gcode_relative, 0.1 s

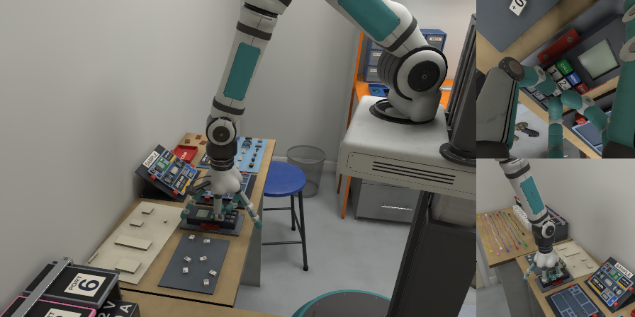R 445 196 33, 0 0 -100, 20 -98 0, 12, tips 0 -13 132, 100 -32 139, 8 12 132, -9 12 132, -100 -32 139. Base. Camera 86 924 637, 35 -81 -47, -92 -40 0

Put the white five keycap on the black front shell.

G91 G1 X0.0 Y0.0 Z0.0 A0.0 B0.0 C0.0 S19.2
M100 (thumb) 0.0 -2.0 -0.1
M100 (middle) 1.1 1.1 -0.2
M100 (ring) -0.5 1.3 -1.0
